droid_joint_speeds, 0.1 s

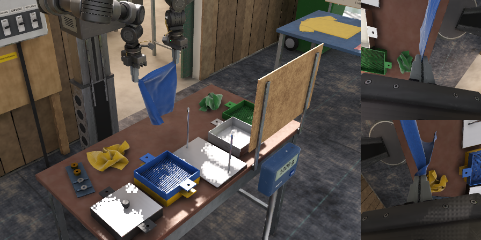R joints 99 9 -110 129 -70 -4 117, 364 -85 299, 0 0 -100, 100 0 0, 2. L joints 101 20 -112 135 -70 -5 112, 366 160 304, 0 1 -100, -100 0 0, 2. Torso joints 928. Base. Camera 1512 -998 1049, -58 60 -55, 72 70 1

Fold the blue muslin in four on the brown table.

[-0.31, 0.46, 0.01, 0.04, 0.32, -0.43, -0.50, 1.00, 0.13, -0.16, 0.13, -0.10, -0.01, 0.22, 0.09, 1.00, 0.000, 0.000, 0.000, 0.00]
